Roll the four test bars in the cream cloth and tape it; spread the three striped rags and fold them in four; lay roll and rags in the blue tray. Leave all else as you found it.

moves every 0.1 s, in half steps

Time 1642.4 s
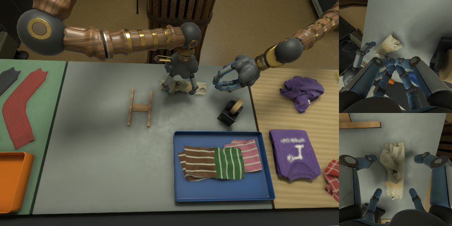C568 R527688367501600500574500567139t500421679i579500679m500579679r421500679e429594340 L569673357438579500579562500008t500514679i514500679m500486679r486500679e690598424

R506516502
R502516501
R499518502
R498520504
R498520504
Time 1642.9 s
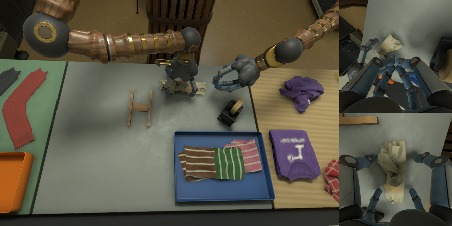C568 R528693367501600500574500567139t500421679i579500679m500579679r421500679e430597341 L569673357438579500579562500008t500514679i514500679m500486679r486500679e690598424

R497518501
R498518499
R499514502
R498510504
hold
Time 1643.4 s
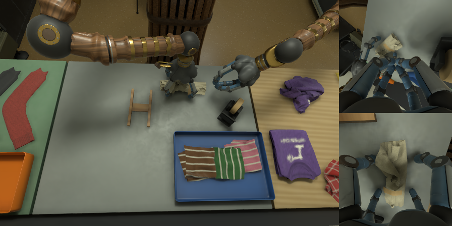C568 R528697367501600500574500567139t500421679i579500679m500579679r421500679e430599341 L569673357438579500579562500008t500514679i514500679m500486679r486500679e690598424

R497504501i501500500
hold
hold
R496502500t500503500i497500500m500498499r503500500
Rt500509500i491500500m500492499r509500500
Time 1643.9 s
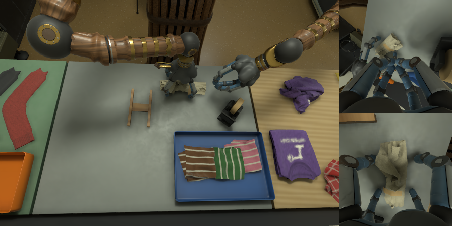C568 R527697367501600500574499567136t500423679i578501678m500578679r422500679e430599341 L569673357438579500579562500008t500514679i514500679m500486679r486500679e690598424

R493504501t500512500i487499500m500488500r513500500
R493504501t500512500i487499500m500487500r513500500
R494502500t500511500i487499500m500488500r512500500
Rt500511500i488500500m500488500r512500500
R496504500t500511500i488500500m500488500r512500500
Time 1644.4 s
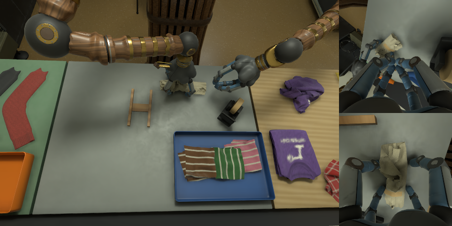C568 R526697367501600500574500567102t500439679i565500678m500562678r438500678e429599342 L569673357438579500579562500008t500514679i514500679m500486679r486500679e690598424

Rt500511500i489500500m500488500r512500500
Rt500512500i489500501m500488500r511500500
Rt500512500i489500500m500488500r511500500
Rt500512500i489500500m500488500r511500500
R498504499t500512500i489500500m499487500r511500500
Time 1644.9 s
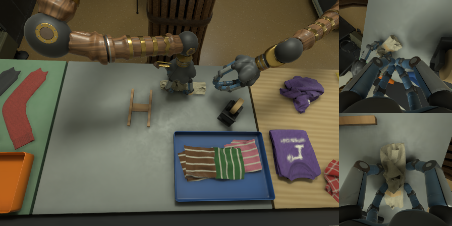C568 R526697367501600500574500567075t500455679i551501679m501550679r454500679e429598342 L569673357438579500579562500008t500514679i514500679m500486679r486500679e690598424

Ri488499500m499491500r512500500
Rt500500499i500499500m499499499r514501500
Rt500513495i484498495m498482494r515501494
Rt500523490i470498488m498468487r528502486
Rt500530487i460498483m497458481r537502480
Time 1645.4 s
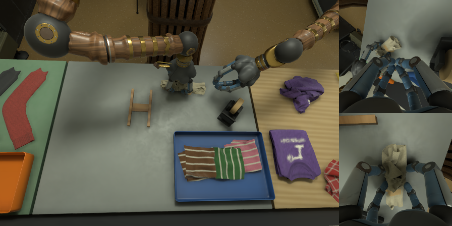C568 R527697367501600500574500567066t500460679i547505678m504546679r462496678e429598342 L569673357438579500579562500008t500514679i514500679m500486679r486500679e690598424

Rr533504482
Rt500525488m494465484r529507485
Rt500523489r523510489
Ri471487487
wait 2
Rt500519491i477487491m492474489r517511492
Rt500515494i483487494m492480492r512511495
Rt500512496i489487497m492486495r506511498
Rt500508498i494487500m492491498r501511501
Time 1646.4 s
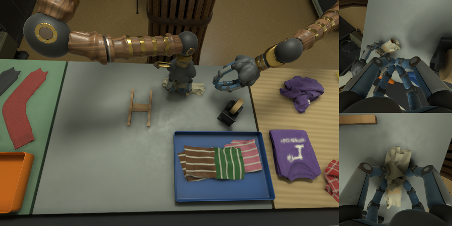C568 R527697367501600500574499567053t500465678i538513676m508537677r472489674e429598342 L569673357438579500579562500008t500514679i514500679m500486679r486500679e690598424

Rt500505498i498487500m492495499r497511502
hold
hold
hold
R496504500
R496500500
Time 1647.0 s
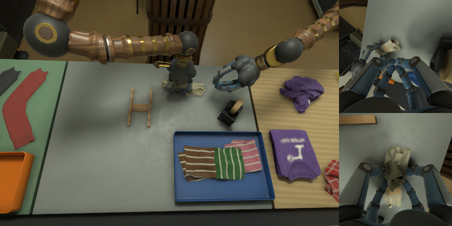C568 R527697367501600500574499567054t500464679i540511676m507538677r468491676e429598342 L569673357438579500579562500008t500514679i514500679m500486679r486500679e690598424

R497496501
R497494501
R497492503
R497492503t500506498i494493499m495493498r505506499
R499488502t500507498i493494498m496491497r507505497
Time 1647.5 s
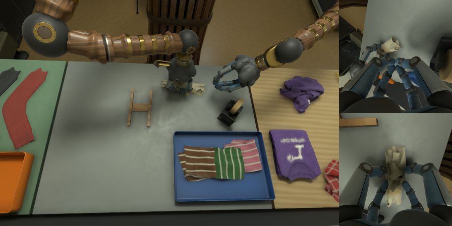C568 R526695367501600500575500567053t500466678i541505677m504538678r465495678e429598341 L569673357438579500579562500008t500514679i514500679m500486679r486500679e690598424

R499488502i492495498m496490497r509505497
R497492501t500505498i492496498
Rt500503499i495499499m499495499r505501499
Rt500504499i495500499m500495498r505500499
Rt500504499i495500499m500494498r505500498
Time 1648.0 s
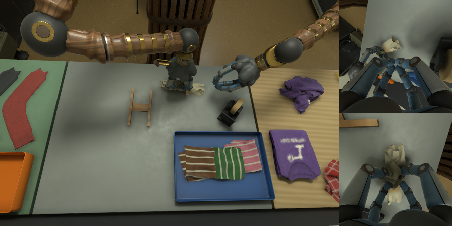C568 R526693367501600500574500567037t500473676i531500675m500529676r474500675e428597341 L569673357438579500579562500008t500514679i514500679m500486679r486500679e690598424

Rt500505499i494500498m500493497r506500498
Rt500505499i494500498m500492497r506500498
Rt500505499i494500498m500492497r506500498
Rt500505499i494500498m500491497r506500498
Rt500505499i494500498m500491497r506500498
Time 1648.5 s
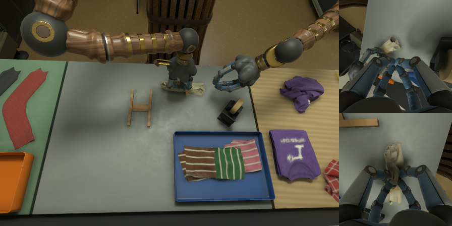C568 R526693367501600500574500567020t500481674i522500672m500521673r483500672e428597341 L569673357438579500579562500008t500514679i514500679m500486679r486500679e690598424

Rt500505498i493500498m500491496r507500497
Rt500505498i493500498m500493497r508500497
Rt500505498i493500498m500493498r507500497
Rt500505498i494500497m499493497r508500496
Rt500506497i493500496m499492496r509501495
Rt500507497i492500496m499491495r510501495
Rt500505498m499492496r509501496
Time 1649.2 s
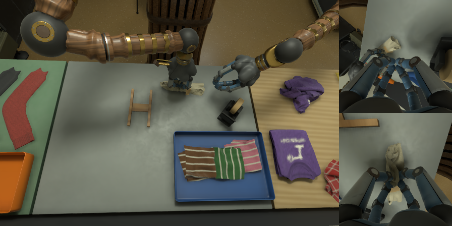C568 R526693367501600500574500567005t500488673i516500671m501513671r489498671e428597341 L569673357438579500579562500008t500514679i514500679m500486679r486500679e690598424

R499498502t500503500i496500499m499495499r505501498
R499494502t500501500i499500500m499498500r502502499
R498492504t500499502i502500502m499501502r499502502
R498490504t500497502i504500503m499504503r497502503
R497488501t500497502i506500503m499505503r496501503
